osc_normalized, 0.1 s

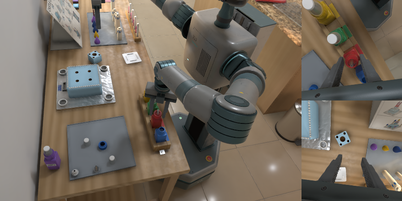R 458 -498 1068, 0 0 -100, -26 -96 0, 56. L 398 125 966, 0 -1 -100, -80 61 0, 47. Base. Camera 768 632 1767, -35 -55 -75, -89 45 9

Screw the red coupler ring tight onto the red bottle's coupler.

[0.000, 0.000, 0.000, 0.000, 0.000, 0.000, 0.12, 0.002, 0.002, 0.004, -0.009, -0.009, 0.321, 0.27, 0.000, 0.000, 0.000]
